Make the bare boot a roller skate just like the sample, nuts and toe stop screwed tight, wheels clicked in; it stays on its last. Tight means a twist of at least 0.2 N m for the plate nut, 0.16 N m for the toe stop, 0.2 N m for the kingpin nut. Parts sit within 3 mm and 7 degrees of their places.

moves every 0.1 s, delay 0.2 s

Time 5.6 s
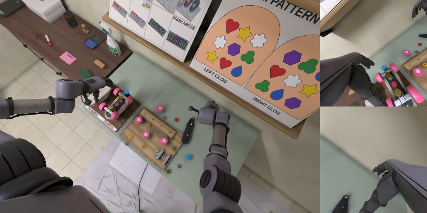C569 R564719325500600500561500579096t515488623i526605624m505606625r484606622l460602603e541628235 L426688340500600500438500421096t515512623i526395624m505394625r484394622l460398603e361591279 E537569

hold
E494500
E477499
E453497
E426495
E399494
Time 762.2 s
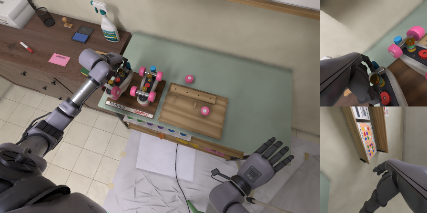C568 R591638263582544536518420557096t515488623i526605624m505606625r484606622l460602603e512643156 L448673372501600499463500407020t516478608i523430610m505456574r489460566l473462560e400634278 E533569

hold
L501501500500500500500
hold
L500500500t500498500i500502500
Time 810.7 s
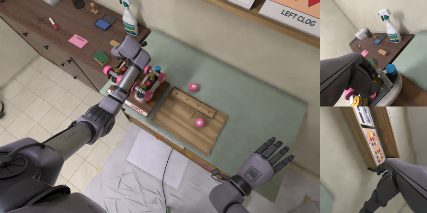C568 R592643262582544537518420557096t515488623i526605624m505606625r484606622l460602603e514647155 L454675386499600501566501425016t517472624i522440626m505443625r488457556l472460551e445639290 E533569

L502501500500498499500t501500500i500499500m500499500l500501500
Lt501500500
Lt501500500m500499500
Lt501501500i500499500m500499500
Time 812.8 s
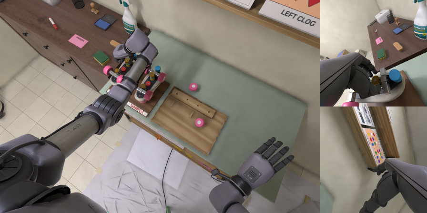C568 R592643262582544537518420557096t515488623i526605624m505606625r484606622l460602603e514647155 L455675386501600500596500471030t515476624i522431625m505431625r489459566l473463559e456629299 E533569

hold
L500500501500498500500
Lt502501501
Lt503501501
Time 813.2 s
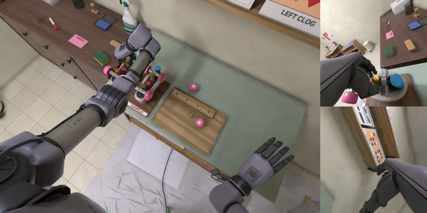C568 R592643262582544537518420557096t515488623i526605624m505606625r484606622l460602603e514647155 L455675385501600500599499487030t513475624i522431625m505431625r489459566l473463559e458624303 E533569

hold
L500500501t502498500i500504500m500503500
L500500502t502495500i500505500m500505500
Lt501495500i499505500
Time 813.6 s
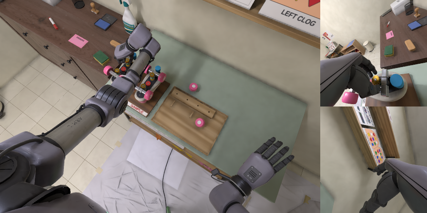C568 R592643262582544537518420557096t515488623i526605624m505606625r484606622l460602603e514647155 L454675385501600500599499487029t514475624i522431625m505431625r489459566l473463559e458624303 E533569

Lt501500500i499505500m500505500
Lt501502500i499506500m500505500
Li500501500m500505500
Lm500505500
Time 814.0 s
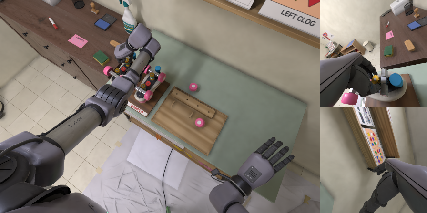C568 R592643262582544537518420557096t515488623i526605624m505606625r484606622l460602603e514647155 L454675386501600500599499487021t513474624i522437626m505437625r489459566l473463559e458623304 E533569

Lt502497500i500503500m500500499
L500500500500504500500t503484496i499510497m500505497r500500499l500500499
L500500501500512501500t504472490i499516494m500511494r500500497l500500497
L500500501501517501500t504469489i499516494m500514494
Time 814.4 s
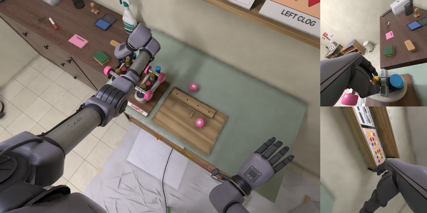C568 R592643262582544537518420557096t515488623i526605624m505606625r484606622l460602603e514647155 L454675386501600500599499484020t514473624i522439626m505439625r489459566l473463559e458624303 E533569

L501500500501519500500t502476491i499513495m500511495r500500497
L500500500500519500500t501473490i499515494m500512495r500500497l500500498
L501500501500519500500t501470488i499517493m500513494l500500498
L501499501500519500500t502474491i499517494m500510495r500500497l500500498
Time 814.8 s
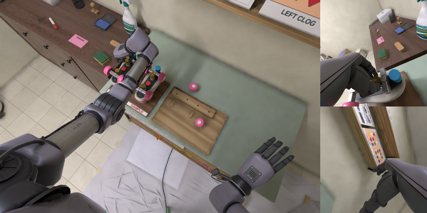C568 R592643262582544537518420557096t515488623i526605624m505606625r484606622l460602603e514647155 L454675386499600500591500459016t514471624i522439626m505441624r489459562l473463556e454631297 E533569

L502499501500519499500t504471489i499518493m500511494l500499498
L502500502501519499500t504468487i498520492m500512494r500499497l500499498
L502499502501519499500l500499498
L502499502500515499500r500499498l500499498
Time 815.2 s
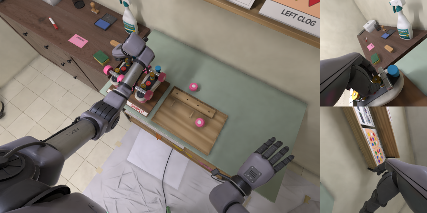C568 R592643262582544537518420557096t515488623i526605624m505606625r484606622l460602603e514647155 L454675386499600500576500434015t515471624i522439626m505443624r488459558l473462553e448637292 E533569

L502499502500508499500i498521491m500510495r500499498
hold
Lt500467485m500508495r500499499l500499499
hold
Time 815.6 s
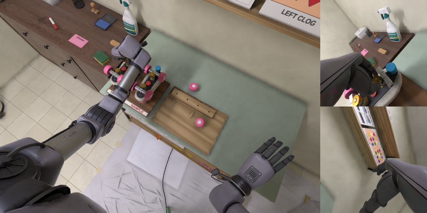C568 R592643262582544537518420557096t515488623i526605624m505606625r484606622l460602603e514647155 L454675385499600500566500425015t516471624i522439626m505444624r488458556l472461552e445638290 E533569

L501499501500500500500
hold
Lt499469487m500510495
hold
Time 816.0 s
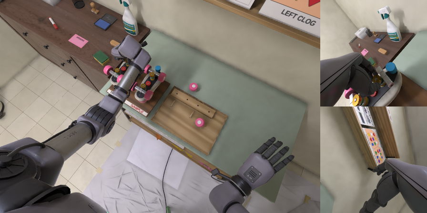C568 R592643262582544537518420557096t515488623i526605624m505606625r484606622l460602603e514647155 L454675385499600500567501425015t516470623i522437626m505443624r488457555l472460551e445638290 E533569

L500500501500500500500
hold
hold
hold
L500500500500500500500
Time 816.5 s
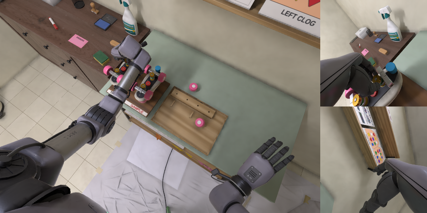C568 R592643262582544537518420557096t515488623i526605624m505606625r484606622l460602603e514647155 L454675385499600500567501426015t515470624i522438626m505443624r488457555l472460551e445638290 E533569

hold
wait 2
L501499502500500499500t499475490i499519493m500508496
L503499502500499499500t499490497i499507498m500503499
L503499502t501500500i500499500m500499500
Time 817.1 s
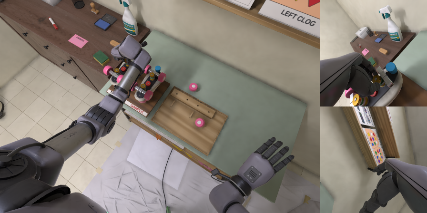C568 R592643262582544537518420557096t515488623i526605624m505606625r484606622l460602603e514647155 L454675385499600500568501426015t515470624i522438626m505443624r488457555l472460551e445638290 E533569

Lt501500500
L501499502t501500500i500499500m500499500
Li500499500m500499500
Lt500501500i500497500m500498500
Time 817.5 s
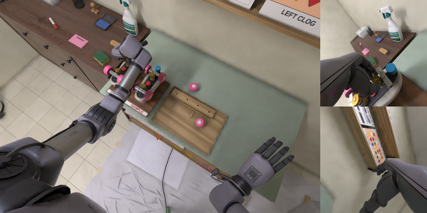C568 R592643262582544537518420557096t515488623i526605624m505606625r484606622l460602603e514647155 L454675386499600500568500427020t515473624i522436626m505441624r488457555l472460551e446638290 E533569

L501499501t500505500i501494500m500491500r500501503l500501502
Lt500506500m500489500r500502506l500501504
Lt500503500i500495499m500490500r500503507l500501504
Lt500499500m500497500r500502506l500501505
L501497500t500500501i501494500m500498501r500500505l500501504
